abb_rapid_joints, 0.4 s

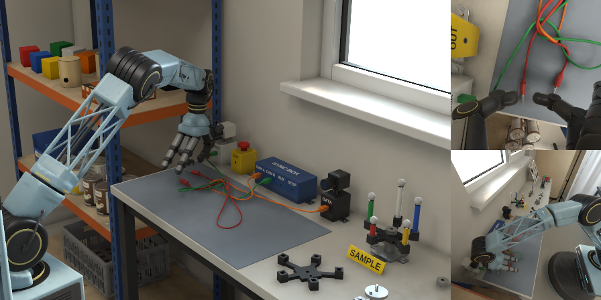R joints 6 44 32 74 -22 71 -161, 818 172 789, -6 -1 -100, -99 -14 6, 24, tips 0 -24 158, 30 125 157, 0 22 160, -30 125 157. Torso joints 228. Camera -642 -1431 1688, 66 66 -37, 71 -71 0
MoveAbsJ [6.1,44.2,32.3,74.4,-22.3,71.2,-161.1], vmax, fine, tool0;
g_MoveTo 23.5;
Set_thumb [0.0,-24.5,157.7];
Set_index [30.3,125.0,156.6];
Set_middle [0.0,22.4,160.2];
Set_ring [-30.3,124.8,156.9];
Set_torso [227.9];

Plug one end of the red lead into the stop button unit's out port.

MoveAbsJ [6.3,44.6,32.3,74.3,-22.7,71.0,-161.8], vmax, fine, tool0;
g_MoveTo 23.3;
Set_thumb [0.0,-25.2,157.9];
Set_index [30.3,125.2,156.2];
Set_middle [0.0,22.2,160.1];
Set_ring [-30.3,124.8,157.0];
